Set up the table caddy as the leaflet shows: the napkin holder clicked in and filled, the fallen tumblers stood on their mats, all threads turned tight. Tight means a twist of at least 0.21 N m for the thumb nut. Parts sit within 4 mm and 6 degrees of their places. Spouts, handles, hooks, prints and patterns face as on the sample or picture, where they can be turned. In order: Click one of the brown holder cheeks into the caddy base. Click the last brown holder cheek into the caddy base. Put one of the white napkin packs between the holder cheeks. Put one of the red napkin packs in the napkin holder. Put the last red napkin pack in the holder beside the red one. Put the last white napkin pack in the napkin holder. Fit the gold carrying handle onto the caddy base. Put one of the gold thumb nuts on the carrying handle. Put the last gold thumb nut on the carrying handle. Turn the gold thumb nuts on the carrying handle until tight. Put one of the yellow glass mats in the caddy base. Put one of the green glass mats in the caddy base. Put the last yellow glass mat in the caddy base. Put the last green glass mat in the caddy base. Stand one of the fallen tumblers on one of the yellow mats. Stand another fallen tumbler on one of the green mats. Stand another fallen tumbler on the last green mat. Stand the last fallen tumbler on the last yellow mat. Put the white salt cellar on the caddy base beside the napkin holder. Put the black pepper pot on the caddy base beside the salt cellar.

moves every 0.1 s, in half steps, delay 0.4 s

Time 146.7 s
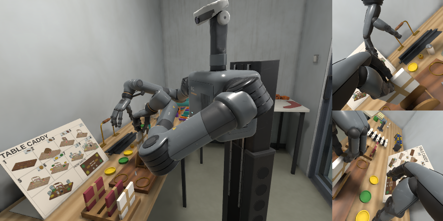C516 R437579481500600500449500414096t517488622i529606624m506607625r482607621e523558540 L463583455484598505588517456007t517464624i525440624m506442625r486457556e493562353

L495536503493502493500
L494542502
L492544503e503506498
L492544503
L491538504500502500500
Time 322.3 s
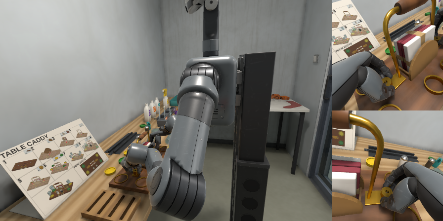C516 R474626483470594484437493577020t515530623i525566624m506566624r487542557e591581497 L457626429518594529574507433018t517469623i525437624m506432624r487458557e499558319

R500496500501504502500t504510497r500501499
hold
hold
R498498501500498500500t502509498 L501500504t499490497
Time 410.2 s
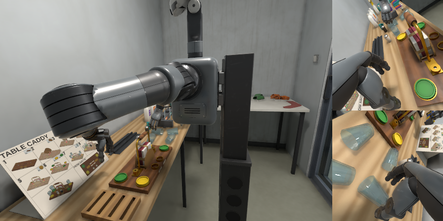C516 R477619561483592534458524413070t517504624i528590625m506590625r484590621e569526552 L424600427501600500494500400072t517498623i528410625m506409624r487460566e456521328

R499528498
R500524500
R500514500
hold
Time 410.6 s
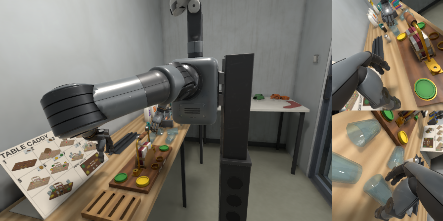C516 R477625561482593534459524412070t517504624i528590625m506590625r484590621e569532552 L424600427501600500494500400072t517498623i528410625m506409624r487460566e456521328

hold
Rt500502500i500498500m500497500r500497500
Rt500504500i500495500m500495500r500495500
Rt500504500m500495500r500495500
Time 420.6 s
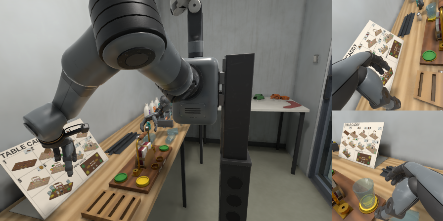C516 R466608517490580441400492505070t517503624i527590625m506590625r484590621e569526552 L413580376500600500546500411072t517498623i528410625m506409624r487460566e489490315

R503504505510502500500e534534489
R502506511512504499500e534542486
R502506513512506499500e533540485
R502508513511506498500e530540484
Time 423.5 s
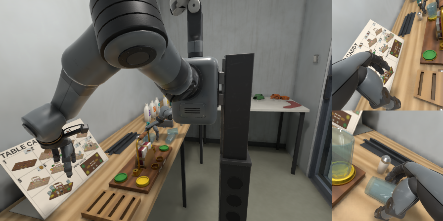C516 R467631529495597476402500519070t517504624i527589625m506590625r484590621e577551541 L413580375500600500546500411072t517498623i528410625m506409624r487460566e489489315

Rt500504500i500495500m500495500r500495500
Rt500504500i500495500m500495500r500495500
Rt500504500i500495500m500495500r500495500
Rt500504500i500495500m500495500r500495500
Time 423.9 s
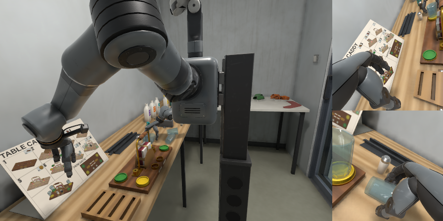C516 R467631529495597476402500520057t517509624i527582625m506583625r484583621e577551541 L413580375500600500546500411072t517498623i528410625m506409624r487460566e489489315

Rt500503500i500499500m500499500r501494500
Rt500511499i500496499m500498499r500499500
Rt501519497i499492498m500496498r500498500
Rt501521497i499490499r500497499
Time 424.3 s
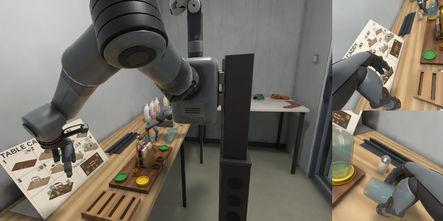C516 R467631529495597476402500520049t517512624i526577625m506578625r485577621e577551541 L413580375500600500546500411072t517498623i528410625m506409624r487460566e489489315

Rt501521497i499488499m500493499r500497499
Ri499488498
hold
hold
R500482500
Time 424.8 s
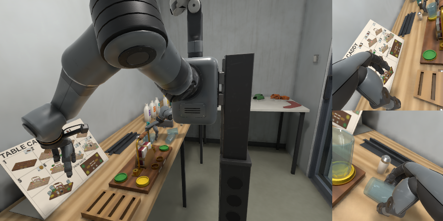C516 R467631529495597476402500520046t517514624i526576624m506577624r485576621e577551541 L413580375500600500546500411072t517498623i528410625m506409624r487460566e489489315

R500462500
R500450500
R497446499503498501500
R483440500509492503500
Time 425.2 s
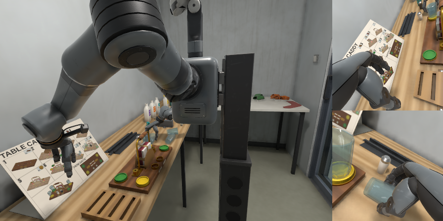C516 R467631529495597476402500520046t517514624i526575625m506577625r485576621e577551541 L413580375500600500546500411072t517498623i528410625m506409624r487460566e489489315

R467438498515484507500
R455440494520480511500
R452444487522478511500
R453448477526476514500
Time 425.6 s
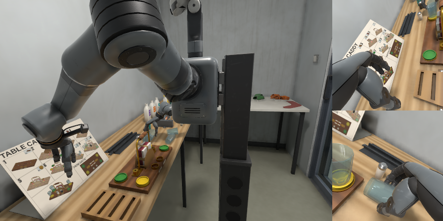C516 R467621529495597477402499519046t517514624i526575625m506577625r485576621e578545543 L413580375500600500546500411072t517498623i528410625m506409624r487460566e489489315

R456450467526476516500
R462454458526478516500
R465458449526478516500
R468464439526480516500
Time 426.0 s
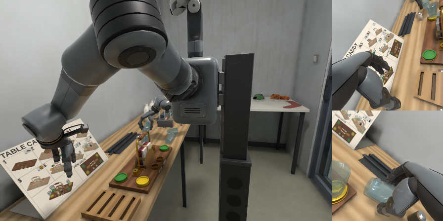C516 R458609528491599489401491505046t517514624i526575625m506577625r485576621e573542547 L413580375500600500546500411072t517498623i528410625m506409624r487460566e489489315

R471466430524480517500
R473470422525480519500
R474472416527482518500
R477476409527484518500t502521496
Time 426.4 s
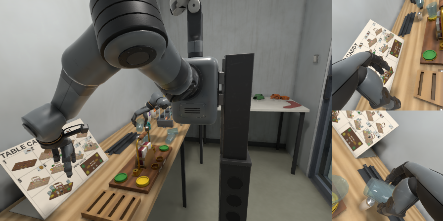C516 R450600521482598505402482488046t517514624i526575625m506577625r485576621e567546548 L413580375500600500546500411072t517498623i528410625m506409624r487460566e489489315

R477480402526484521500e447558468
R479484398528484520500e442558462
R481486394527484518500e438558455
R483490393527486518500e435554448
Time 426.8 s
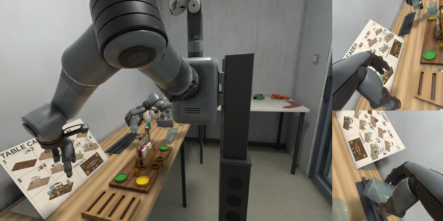C516 R442592504466591522409474468046t517514624i526575625m506577625r485576621e560557544 L413580375500600500546500411072t517498623i528410625m506409624r487460566e489489315

R483494393529486517500
R484498392529486517500
R488502390529488517500
R491510392530488516500 L500500500
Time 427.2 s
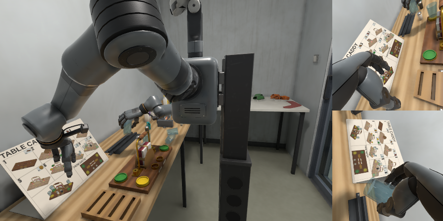C516 R437589486452581534417470454045t517514623i526576625m506577625r485576621e548570536 L413580375500600500546500411072t517498623i528410625m506409624r487460566e489490315

R495516394531486513500e439520440
R502528397532486512500e444514444
R508538402533486509500
R518552410532484507500
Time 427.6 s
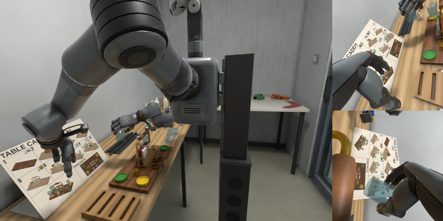C516 R433587460438564546426473438045t517514623i526576625m506577625r485576621e534580522 L413580375500600500546500411072t517498623i528410625m506409624r487460566e490490315

R528564420531482506500
R532574434527484504500
R533576449523486501500
R523564470514490500500
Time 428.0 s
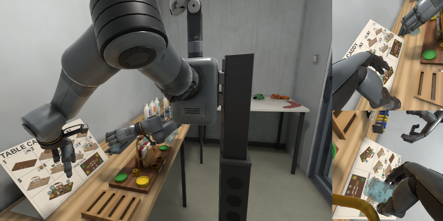C516 R432592438428546553435483426045t517514623i526576625m506577625r485576621e522584509 L413580375500600500546500411072t517498623i528410625m506409624r487460566e490490315

R512548489e497498495
R504526499
hold
hold
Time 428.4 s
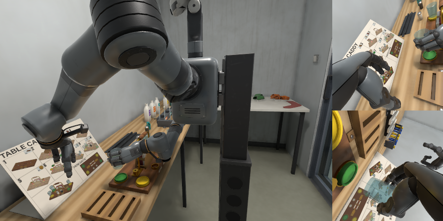C516 R438607423421532553444498417045t517514623i526576625m506577625r485576621e520586501 L413580375500600500546500411072t517498623i528410625m506409624r487460566e490490315

hold
R493506500503500501500
R487514502504500499500
R491518501
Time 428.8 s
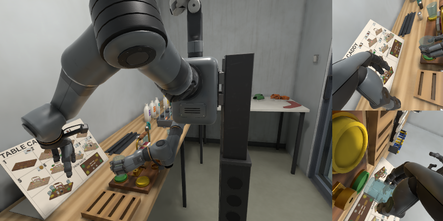C516 R440613422420531552446500416045t517514623i526576625m506577625r485576621e520585500 L413580375500600500546500411072t517498623i528410625m506409624r487460566e489489315

R497518499
R500518500
R501516502
R501514502
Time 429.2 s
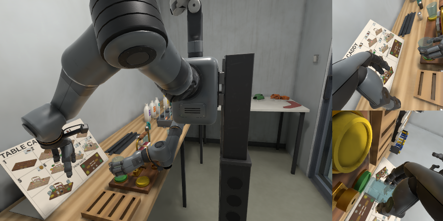C516 R438615422420530552446502416045t517514623i526576625m506577625r485576621e519585499 L413580375500600500546500411072t517498623i528410625m506409624r487460566e489489315

hold
hold
R498500504
R499490503t505521497
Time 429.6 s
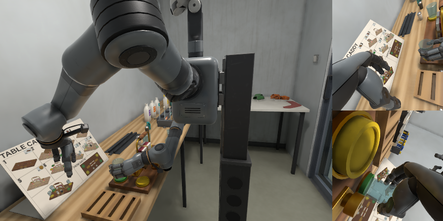C516 R438618422420529552446501416045t516514623i526575624m506576625r485575621e519585499 L413580375499600500546500411072t517498623i528410625m506409624r487460566e489489315

R499482503
R500476500
R500484500
hold
